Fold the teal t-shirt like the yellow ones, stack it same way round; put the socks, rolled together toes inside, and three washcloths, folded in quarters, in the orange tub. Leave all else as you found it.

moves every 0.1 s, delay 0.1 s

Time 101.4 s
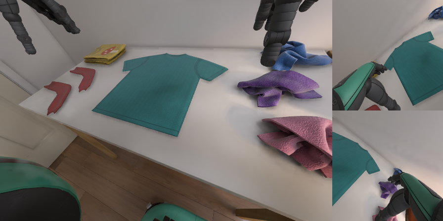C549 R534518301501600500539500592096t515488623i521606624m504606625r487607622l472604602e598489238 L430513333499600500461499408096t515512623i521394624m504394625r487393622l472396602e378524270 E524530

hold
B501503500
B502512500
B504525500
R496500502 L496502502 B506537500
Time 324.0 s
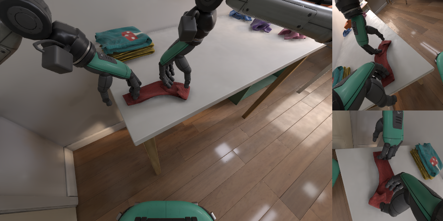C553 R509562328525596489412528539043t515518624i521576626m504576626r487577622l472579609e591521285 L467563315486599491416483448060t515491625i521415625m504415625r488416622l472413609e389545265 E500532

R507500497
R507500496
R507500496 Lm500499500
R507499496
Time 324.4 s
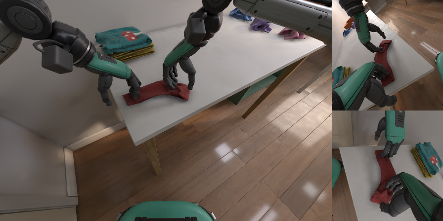C553 R512562327525596489412528539043t515518624i521576626m504576626r487577622l472579609e594521284 L467563315486599491416483448060t515491625i521415625m503416626r488416622l472413609e389545265 E500532

R507499496 Li501500500
R507500497
R505500498e506498496 Li500500501
R503500499e503496498
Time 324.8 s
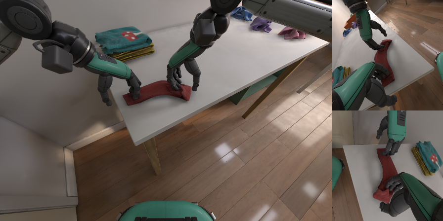C553 R515562325525596489412528540043t515518624i521576626m504576626r487577622l472579609e597521282 L467563315486599491416483448060t515491625i521415625m504415625r488416622l472413609e389545265 E500532

Lm501499501
Lm501499500
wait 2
R502500499
R504499498 Li500500499
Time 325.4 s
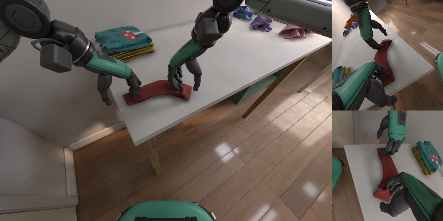C554 R516562325525596489412528539043t515518624i521576626m504576626r487577622l472579609e597520281 L467563315486599491416483448060t515491625i521416626m504415625r488416622l472413609e389545265 E500532

R505499497500501500500
R506500497
R506500497 Lm499500501
R506499497
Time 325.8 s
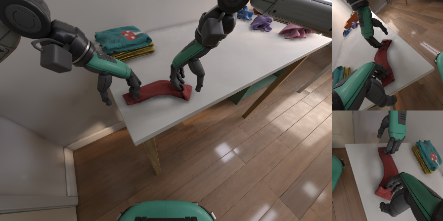C554 R518561324525596489413528540043t515518624i521576626m504576626r487577622l472579609e599520280 L467563315486599491416483448060t515491625i521416625m504415625r488416622l472413609e389545265 E500532

R506499497
R505500497
hold
Li500500501m500499500
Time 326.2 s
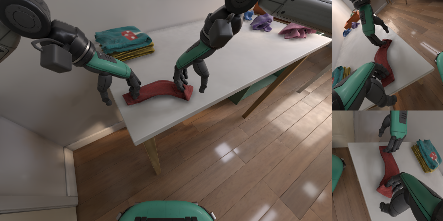C554 R520561322525596489413528540043t515518624i521576626m504576626r487577622l472579609e601521278 L467563315486599491416483448060t515491625i521416625m504416626r488416622l472413609e389545265 E500532

hold
hold
R500499500 Lm500501500r500501500
R499495500 L500499500500501501500t500494500i500505500m500506500r500506500l501506500
R498491501 L500496499t500489500i500511500m500512500r500512500l501511500
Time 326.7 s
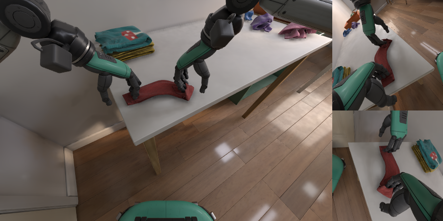C554 R520561322525596488413528540043t515518624i521576626m504576626r487577622l472579609e602521278 L467563315486599491416483448060t515491625i521416626m504416625r488416622l472413609e389545265 E500532

R497486501 L500492499t500489500m500512500r500512500l500511500
R497483501 L501490500500501500500t500489500i500511500r500507500l500510500
R497482501 L501488500500502500500t500497500m500506500r500505500l500504500
R498483501500499501500 L502488500500503500500t500497500l500504500
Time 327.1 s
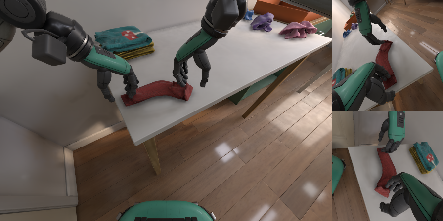C554 R519555323525596489413528540043t515518624i521576626m504576626r487577622l472579609e600519279 L467560315485598491415483450034t515478625i521429626m504429625r488428622l473427609e390544267 E500532

R502486501500499502500 L504488500500506500500i500503499m500501499r500505500l500504500
R506489501501499503500 L506488501500509500500t501492498i500506498m500502499r500507500l500508500
R514492501502498504500 L511487502501511500500t500498500i500502500m500501500r500502500l500502500
R521493501502498505500 L518487503501513499500t500499500i500498500m500500501r500498500l500498500
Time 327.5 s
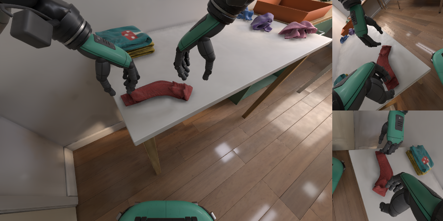C554 R521549323522597490411524539043t515518624i521576626m504576626r487577622l472579609e600517279 L469554315484598493411483459025t515474624i521435625m504432625r488435622l472433610e392543270 E500532

R530493503502498506500e522502480 L524487503500515499500
R535494504502498506500 L528488504500515499500i500498500
R537494505502498506500 L530489505501516499500
R536497506502497506500 L532492505500516499500
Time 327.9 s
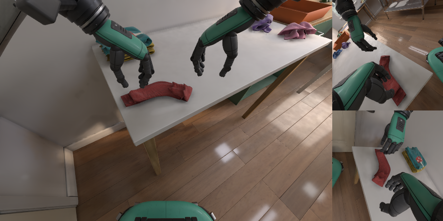C553 R532548325515599494409517537043t515518624i521576626m504576626r487577622l472579609e609519271 L478550317484599496404484477028t515474624i521432625m504432626r488432622l472430610e401542278 E500532

R532498508502497506500 L532495505500515499500
R527499509502497506500 L531497505501514499500l500499500
R523500510502497505500 L532499505501513499500
R521501509502496505500 L533500505500511499500
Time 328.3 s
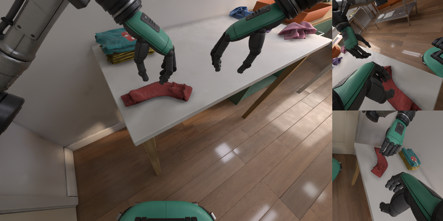C553 R546547329506600498406506533043t515518624i521576626m504576626r487577622l472579609e616523263 L493547320485599500401485502028t515474624i521432625m504431626r488431622l472429610e414540287 E500532

R519502509501495505500 L533502504500511500500
R518502509501496505500 L532502504501511500500
R517502508501496505500 L531502503501510499500
R515502506502496505500 L529502502500509499500e524493507
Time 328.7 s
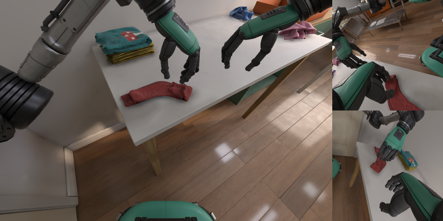C553 R554548333498600500404498527043t515518624i521576626m504576626r487577622l472579609e617525261 L508548322485599503403485518028t515474624i521432625m504431626r488431622l472429610e428539292 E500532

R513502506502496505500e502501497 L525502500500509500500e519488505
R511502506501497504500 L522503498500508500500e515488504
R509501505501497503500 L519504497501507499500e512493502
R508502503 L515508496501505500500
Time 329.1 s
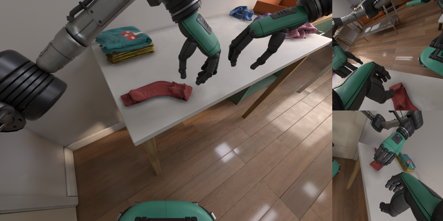C554 R560548336491600502403491522043t515518624i521576626m504576626r487577622l472579609e618525259 L518549321486599504406485531028t515474624i521432625m504431626r488431622l472429610e437534294 E500532

R506501503500498501500 L512509495500503500500
R505502502500498501500 L510511494500502499500
R503501502 L508510495500502499500
R503500501500499500500 L505507497500502500500
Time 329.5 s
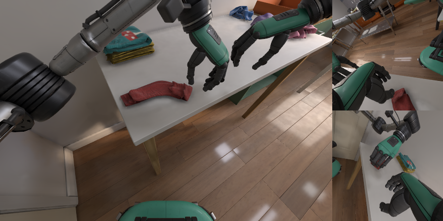C554 R562549337490599502402489519043t515518624i521576626m504576626r487577622l472579609e618526260 L524554320487599505407486535028t515474624i521432625m504431626r488431622l472429610e441535294 E500532

L503503498
R500500500 L501501499
hold
hold
hold
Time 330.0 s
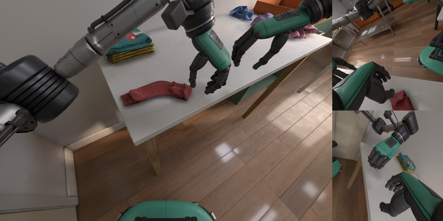C554 R563549337490599502402490518043t515518624i521576626m504576626r487577622l472579609e618526260 L525555319487599505408486536028t515474624i521432625m504431626r488431622l472429610e442536294 E500532

hold
hold
R499499499
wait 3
L499502501500499500500
L499506502
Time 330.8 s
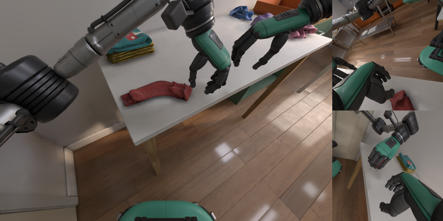C554 R562549337490599502402490518043t515518624i521576626m504576626r487577622l472579609e618526260 L525555319487599505408486536028t515474624i521432625m504431626r488431622l472429610e442536294 E500532

L499508502500498501500
L498508503500497501500
L497508503501498501500
L495509503501499501500
